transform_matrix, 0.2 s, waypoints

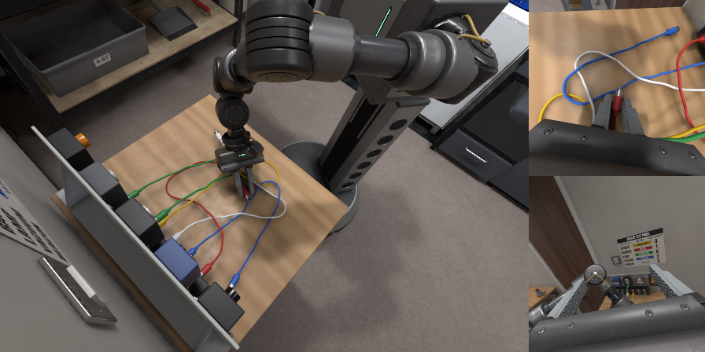R 410 -43 544, 57 82 -7, 81 -58 -8, 110. L 466 282 17, -9 60 -79, 99 15 0, 20. Base. Camera 592 605 699, -23 -45 -86, -96 23 14
right matrix: 0.108 0.812 0.573 0.410 0.009 -0.578 0.816 -0.043 0.994 -0.083 -0.070 0.544; gripper: 0.110
left matrix: -0.118 0.989 -0.093 0.466 0.783 0.150 0.604 0.282 0.611 -0.002 -0.792 0.017; gripper: 0.020
base: 0.000 0.000 0.000

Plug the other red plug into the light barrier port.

right matrix: 0.108 0.812 0.574 0.410 0.009 -0.578 0.816 -0.043 0.994 -0.082 -0.070 0.544
left matrix: -0.118 0.989 -0.094 0.466 0.783 0.151 0.603 0.282 0.611 -0.002 -0.792 0.017; gripper: 0.000
